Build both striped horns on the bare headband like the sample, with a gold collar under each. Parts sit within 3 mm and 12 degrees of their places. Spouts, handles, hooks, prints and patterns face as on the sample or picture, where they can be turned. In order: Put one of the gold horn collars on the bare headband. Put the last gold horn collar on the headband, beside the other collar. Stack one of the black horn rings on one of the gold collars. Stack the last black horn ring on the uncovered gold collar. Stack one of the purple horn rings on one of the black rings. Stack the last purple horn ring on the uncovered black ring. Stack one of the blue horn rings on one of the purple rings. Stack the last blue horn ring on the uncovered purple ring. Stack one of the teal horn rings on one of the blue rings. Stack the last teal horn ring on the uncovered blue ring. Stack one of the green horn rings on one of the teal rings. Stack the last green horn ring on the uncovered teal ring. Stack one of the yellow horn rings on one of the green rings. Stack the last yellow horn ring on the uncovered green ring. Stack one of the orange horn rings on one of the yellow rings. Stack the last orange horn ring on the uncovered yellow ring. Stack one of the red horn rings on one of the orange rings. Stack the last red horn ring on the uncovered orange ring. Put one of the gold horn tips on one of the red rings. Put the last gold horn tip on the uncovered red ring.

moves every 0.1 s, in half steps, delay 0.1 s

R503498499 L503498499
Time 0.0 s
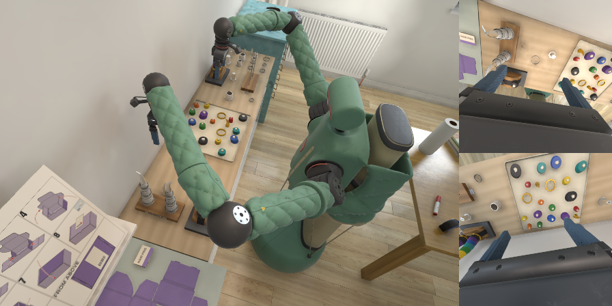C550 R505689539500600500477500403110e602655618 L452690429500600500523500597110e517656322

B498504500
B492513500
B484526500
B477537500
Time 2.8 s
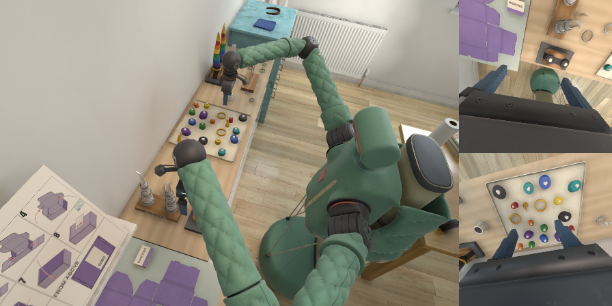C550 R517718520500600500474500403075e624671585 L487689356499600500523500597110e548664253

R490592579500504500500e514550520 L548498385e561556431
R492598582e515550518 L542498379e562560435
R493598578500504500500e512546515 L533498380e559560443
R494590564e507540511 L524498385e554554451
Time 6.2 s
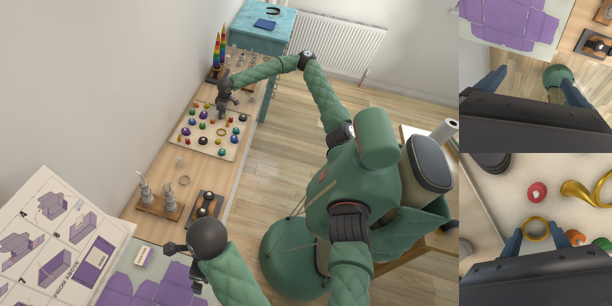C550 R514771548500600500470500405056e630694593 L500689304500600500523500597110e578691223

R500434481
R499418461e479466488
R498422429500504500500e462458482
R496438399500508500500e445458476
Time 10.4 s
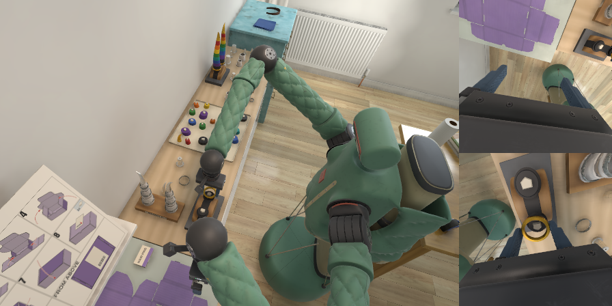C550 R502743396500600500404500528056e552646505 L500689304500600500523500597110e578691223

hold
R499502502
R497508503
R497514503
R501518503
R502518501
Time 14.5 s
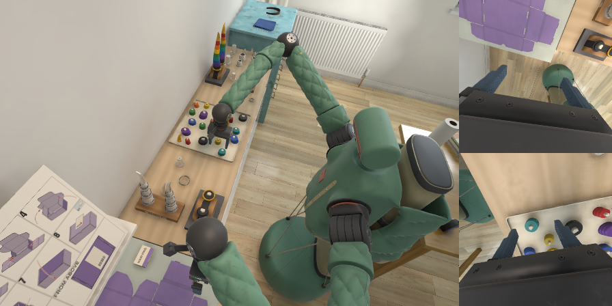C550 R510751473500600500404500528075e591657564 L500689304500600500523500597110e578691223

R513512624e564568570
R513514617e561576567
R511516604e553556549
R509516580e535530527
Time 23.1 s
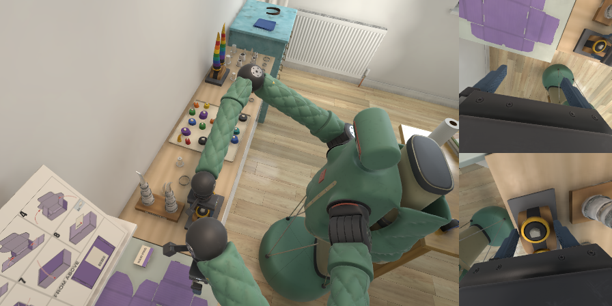C550 R495751377500600500404500528071e540659491 L500689304500600500523500597110e578691223

R501466515
R499462544
R496464575e520490556
R494470606e527494578
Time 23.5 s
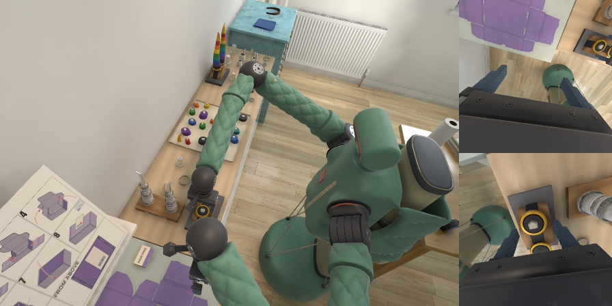C550 R495745381500600500404500528071e542657495 L500689304500600500523500597110e578690223

R494476623e531502592
R494482628e532508594
R492486627e535512591
R492494627e538516590
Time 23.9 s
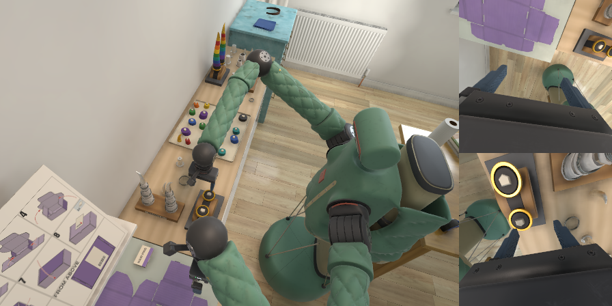C550 R494741405500600500404500528071e550655515 L500689304500600500523500597110e578691223

R494498623500504500500e538518584
R494502611500526500500e536510566
R493504602502554501500
R497506586503576499500
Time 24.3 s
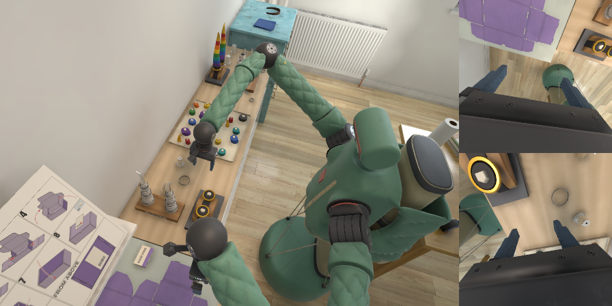C550 R492740431500600499406500535071e561657534 L500689304500600500523500597110e578691223

R497506573500586500500
R496510571500592500500e525486520
R496510569500592500500e523482513
R498510570500594500500e523484513
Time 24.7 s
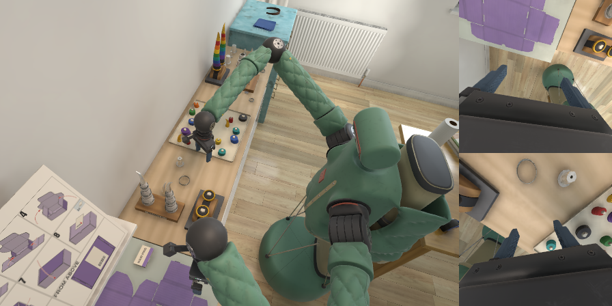C550 R491743448500600500443500582071e569654542 L500689304500600500523500597110e578691223

R498514571500594500500e522486514
R496516569502590501500
R496516569502592501500
R498518570500594500500e514522531
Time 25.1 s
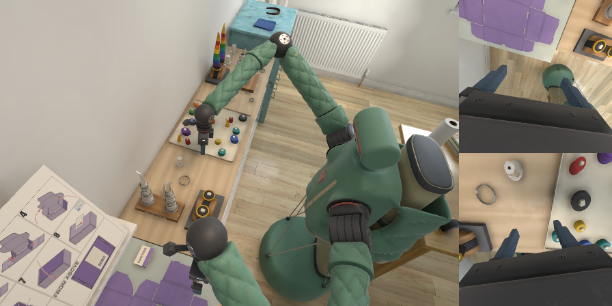C550 R491746462500600500508500600071e576649546 L500689304500600500523500597110e578691223

R498516570500594500500e510548544
R496520571500594500500e508548541
R497520567500592500500e508542537
R498522570500588500500e509544535
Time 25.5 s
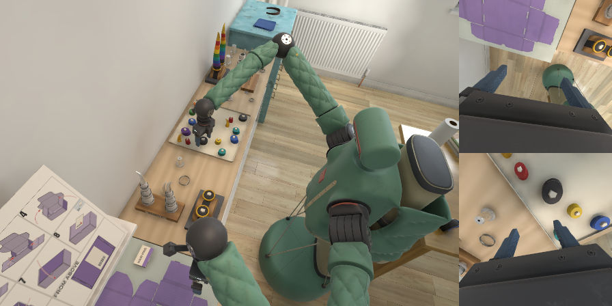C550 R490751477500600500570500572071e582655555 L500689304500600500523500597110e578691223

R499526568500576500500e509548535
R498528559502550501500e505556534
R500528542500522500500e498546523
R500526523500506500500e491528507
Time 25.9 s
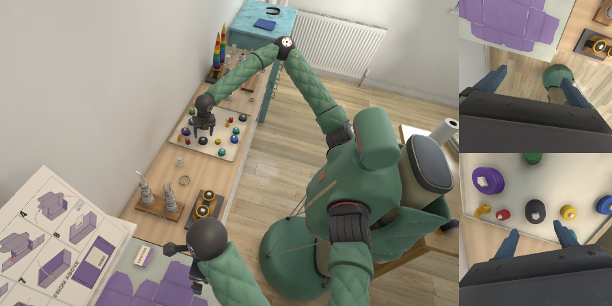C550 R489756491500600500597500525071e586664564 L500689304500600500523500597110e578691223

R501518509
R502508501
hold
hold
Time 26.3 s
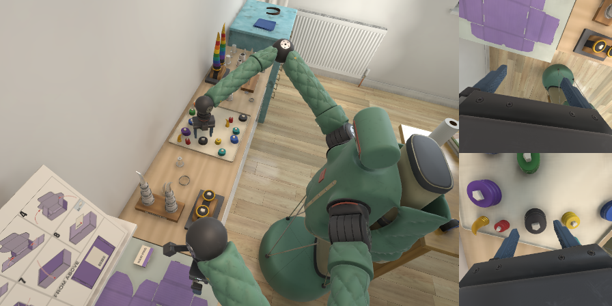C550 R489761493500600500597500523071e586667566 L500689304500600500523500597110e578691223

hold
R502512501
R502526501
R502536501500498500500
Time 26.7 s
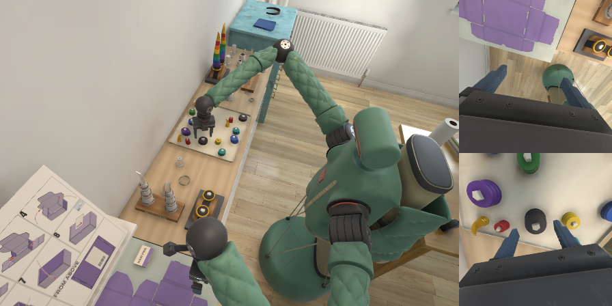C550 R489762493500600500597500523071e586668566 L500689304500600500523500597110e578691223

R502538501
R504532501
R501518503500500500460
R502506501500500500460
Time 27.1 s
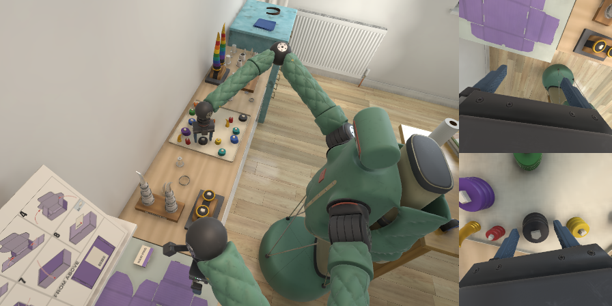C550 R489770493500600500597500524071e584671566 L500689304500600500523500597110e578691223

R502502501499500502460
R502498501499500502460
R504496501500500500490
R503480499500500500490
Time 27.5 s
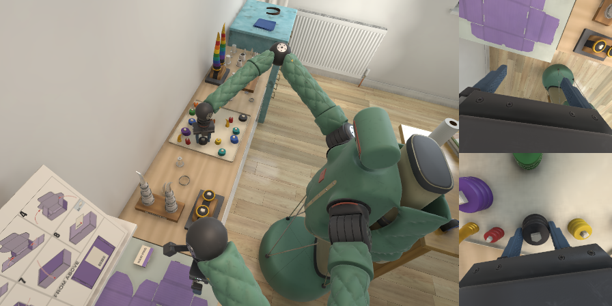C550 R489771493500600500597500524051e584672566 L500689304500600500523500597110e578691223

R503460491500500500490
R508436467500494500500e490472480
R511424440500484500500e482464468
R513426422500458500500e472472465
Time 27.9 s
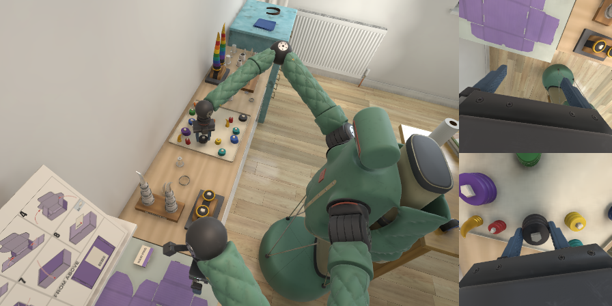C550 R489764490500600500597500525051e584668565 L500689304500600500523500597110e578691223

R515434412500432500500e466484464
R516444410500414500500e460492462
R516454408498408499500e455500458
R516462408498408499500e454504458
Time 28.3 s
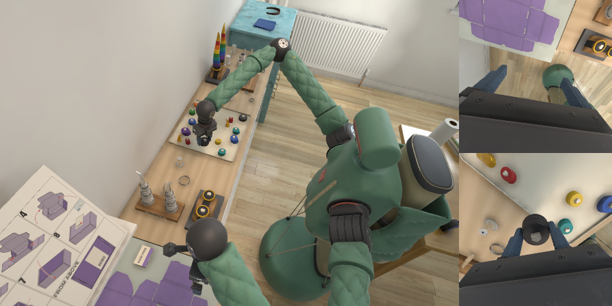C550 R492750472500600501576500565051e579663558 L500689304500600500523500597110e578691223

R518466404500408500500e451506454
R516470402500406500500e446508449
R516476402498406499500e445512446
R516480402498406499500e444514444
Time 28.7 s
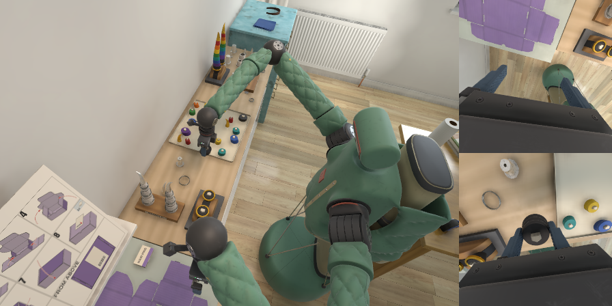C550 R494743451500600501518499598051e570662549 L500689304500600500523500597110e578691223

R517480400498406499500e443516441
R517482400500406500500e442518437
R518484402499406502500e445520435
R519486401497406501500e444524431
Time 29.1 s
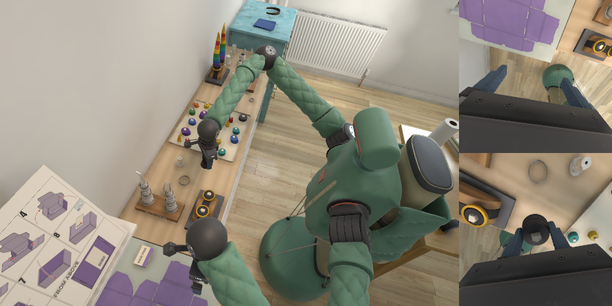C550 R497739430500600501451500587051e559664538 L500689304500600500523500597110e578691223

R517486400498410499500e444524426
R515490405500428500500e449520424
R515496412500446500500e454518426
R513504435500472500500e465516443
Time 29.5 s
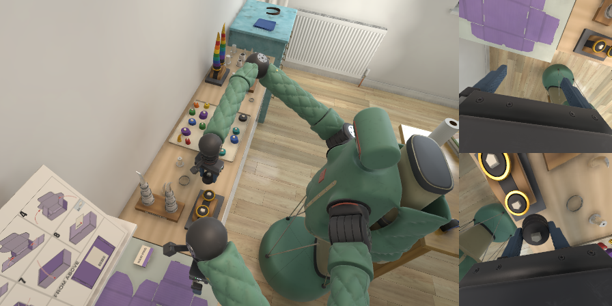C550 R500737408500600500409500541051e549667524 L500689304500600500523500597110e578691223

R510510455498488499500e473514456
R507514479e483516477
R504516495
R502510501
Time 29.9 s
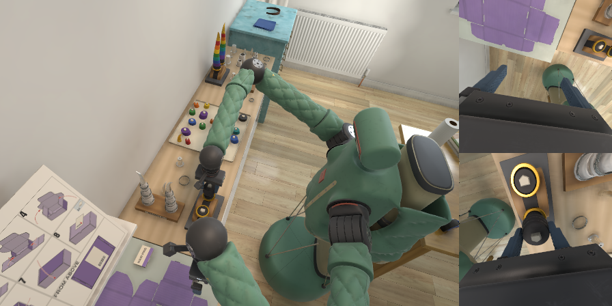C550 R501739397501600500404501528051e544668516 L500689304500600500523500597110e578691223

hold
hold
hold
R503504503
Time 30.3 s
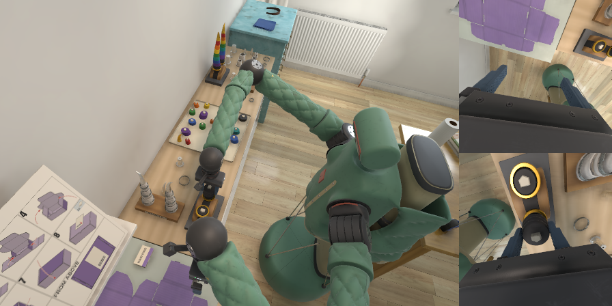C550 R501741397501600500404501528051e544669515 L500689304500600500523500597110e578691223

R503510503
R503512503
R504512501
R504514501
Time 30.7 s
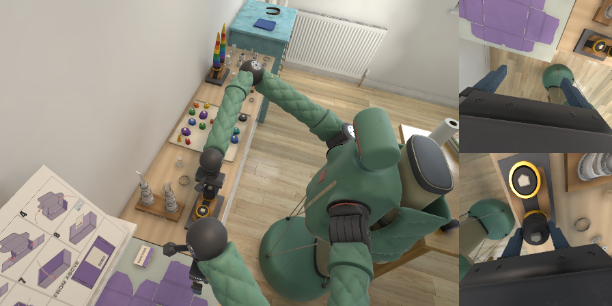C550 R501743397501600500404501528051e543670516 L500689304500600500523500597110e578691223

R504516501
R501516503
R501518503
R502518501
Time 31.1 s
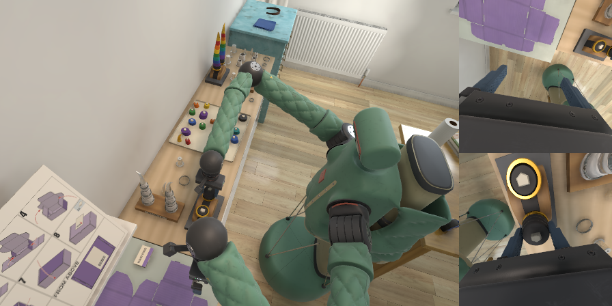C550 R501747397501600500404501528051e543673516 L500689304500600500523500597110e578691223

hold
R502504501
R502498501
R502496501
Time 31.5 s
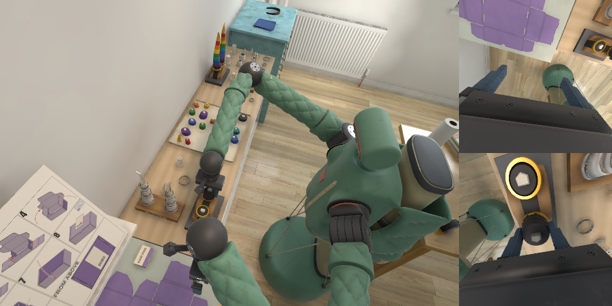C550 R501747397500600500404501528051e543673516 L500689304500600500523500597110e578691223

hold
hold
R502496501499500502516
hold
hold
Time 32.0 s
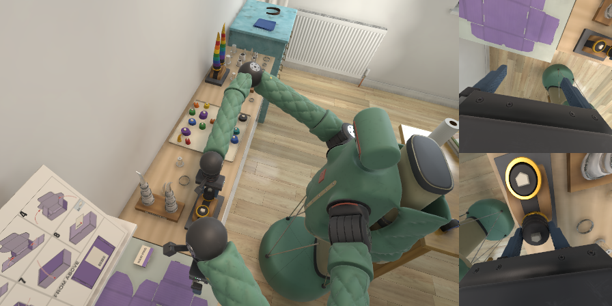C550 R501747397500600500404500528056e543673516 L500689304500600500523500597110e578691223

hold
R502488505
R505474508
R511468529
